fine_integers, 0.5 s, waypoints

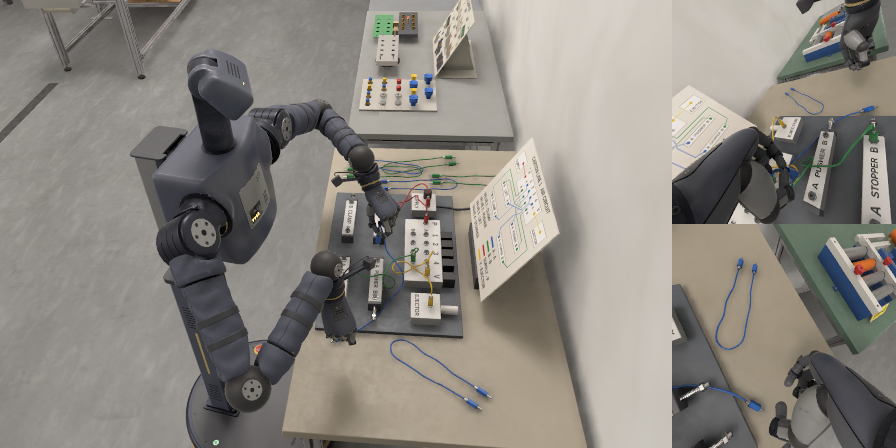R 359 -108 114, -23 38 -90, 56 -70 -44, 12, tips 18 27 106, 17 67 108, 6 43 74, -10 40 66, -22 40 59. L 379 198 157, -1 -12 -99, -82 57 -6, 0, tips 17 -37 106, 19 -56 108, 7 -45 63, -10 -43 57, -22 -41 51. Base. Camera 649 -961 1250, -24 71 -66, 96 29 -4
35897,-10822,11407,-25398,-8784,1274,1234,1768,2749,10644,1731,6653,10751,610,4313,7412,-957,4024,6579,-2171,3952,5930,37885,19843,15683,14175,-27264,1598,0,1749,-3726,10616,1853,-5594,10804,660,-4507,6324,-1019,-4261,5654,-2208,-4138,5118,0,0,0

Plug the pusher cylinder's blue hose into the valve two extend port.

32059,-7773,5812,-29118,-5931,2758,1215,1765,2749,10643,1693,6626,10827,606,4340,7366,-959,4036,6579,-2160,3951,5936,37468,20868,10640,14186,-27274,1560,0,1757,-4045,10496,1953,-5194,10604,660,-4407,6514,-1019,-4261,5854,-2108,-4138,5318,0,-2,0
